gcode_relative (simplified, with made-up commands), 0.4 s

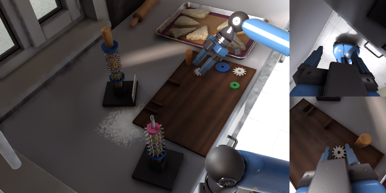R 534 -344 43, 61 28 -74, 41 -91 0, 48. L 488 257 82, 0 0 -100, 0 -100 0, 94. Base. Camera 550 561 818, 17 -67 -72, -98 -14 -10

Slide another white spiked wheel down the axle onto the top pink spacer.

T1 G91 G1 X0.3 Y0.0 Z-10.8
